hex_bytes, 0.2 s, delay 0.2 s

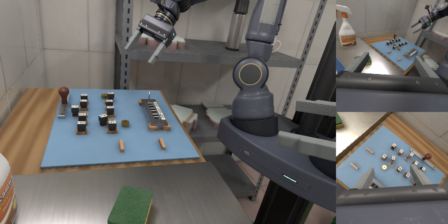R -67 175 777, -48 77 -42, -82 -21 54, 87. L 222 154 348, -79 18 59, 57 -15 81, 110. Base. Camera 416, 5 42 91, 99 -12 0

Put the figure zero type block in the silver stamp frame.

8F48A89CD8F468960D9F3800800800800800800000800800800
